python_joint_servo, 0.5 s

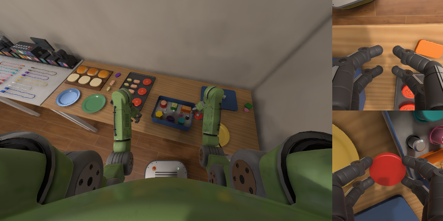R joints 7 -4 26 93 121 150 62, 464 -235 113, 3 4 -100, 64 77 5, 43, tips 19 -29 146, 18 29 146, -18 30 146, -18 -30 146. L joints 4 -17 42 90 116 153 5, 428 218 123, 0 0 -100, 29 96 0, 14, tips 19 15 147, 18 -15 147, -18 -15 147, -18 15 147. Torso joints 751. Base. Head 0 60. Camera 99 0 820, 49 0 -87, 0 -100 0
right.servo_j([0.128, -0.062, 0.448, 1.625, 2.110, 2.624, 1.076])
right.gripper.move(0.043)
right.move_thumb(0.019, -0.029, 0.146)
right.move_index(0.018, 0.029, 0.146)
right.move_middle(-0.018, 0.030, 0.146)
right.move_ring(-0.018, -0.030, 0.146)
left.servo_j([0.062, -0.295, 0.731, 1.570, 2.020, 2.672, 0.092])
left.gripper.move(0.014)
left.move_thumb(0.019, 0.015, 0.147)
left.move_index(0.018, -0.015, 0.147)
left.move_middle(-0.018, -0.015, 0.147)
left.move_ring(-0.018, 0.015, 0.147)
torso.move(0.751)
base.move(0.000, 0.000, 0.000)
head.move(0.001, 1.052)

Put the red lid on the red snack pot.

right.servo_j([-0.131, 0.169, 0.331, 1.479, 2.225, 2.504, 1.243])
right.gripper.move(0.028)
right.move_thumb(0.018, -0.023, 0.144)
right.move_index(0.018, 0.018, 0.143)
right.move_middle(-0.018, 0.018, 0.144)
right.move_ring(-0.018, -0.018, 0.143)
left.servo_j([0.063, -0.295, 0.731, 1.571, 2.021, 2.672, 0.091])
